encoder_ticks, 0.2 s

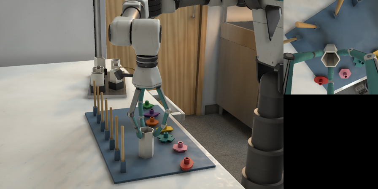R joints 85 9 -94 72 -94 84 37, 536 95 947, 0 0 -100, -90 -44 0, 38, tips 0 -26 200, 22 12 200, -23 13 200. Torso joints 430. Base. Camera 903 1022 1425, -33 -88 -34, -94 35 0
3014,2155,979,2872,978,3004,2469,38,0,-26,200,22,12,200,-23,13,200,430,0,0,2048

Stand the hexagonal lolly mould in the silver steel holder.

3023,2157,984,2877,984,3013,2471,22,0,-19,198,13,8,197,-13,8,197,430,0,0,2048
